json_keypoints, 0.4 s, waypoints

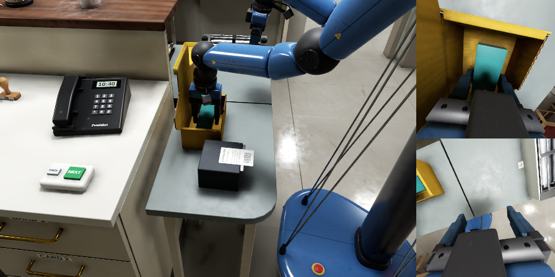R 453 -237 194, 13 -5 -99, 1 -100 5, 94. L 552 38 48, 0 0 -100, -99 -15 0, 59. Base. Camera 315 800 657, 22 -72 -66, -96 -28 -2
{"right": {"points": [438.0, -231.0, 313.4, 452.7, -180.1, 191.5, 454.1, -294.0, 197.5]}, "left": {"points": [552.2, 38.4, 168.3, 512.8, 32.3, 48.4, 591.1, 44.2, 48.2]}, "base": [0.0, 0.0, 0.000]}

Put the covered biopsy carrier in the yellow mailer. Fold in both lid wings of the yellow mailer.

{"right": {"points": [470.1, -213.3, 316.4, 473.9, -175.5, 196.7, 501.2, -244.3, 198.8]}, "left": {"points": [540.2, 77.7, 230.0, 512.7, 67.0, 110.1, 569.7, 75.7, 110.2]}, "base": [0.0, -0.1, 0.000]}
